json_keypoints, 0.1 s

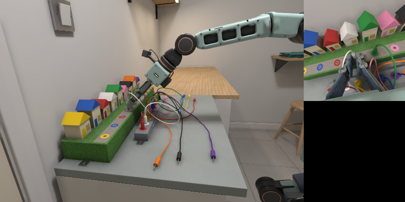R 777 48 95, 71 0 -71, -1 -100 -1, 10. Base. Camera 559 659 303, 21 -93 -31, -98 -21 -5
{"arm": {"points": [691.9, 47.2, 179.5, 776.7, 62.8, 94.7, 776.6, 32.4, 94.4]}, "base": [0.0, 0.0, 0.000]}

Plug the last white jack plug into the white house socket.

{"arm": {"points": [691.5, 47.1, 162.1, 775.7, 57.6, 76.7, 775.6, 37.6, 76.5]}, "base": [0.0, -0.1, 0.000]}
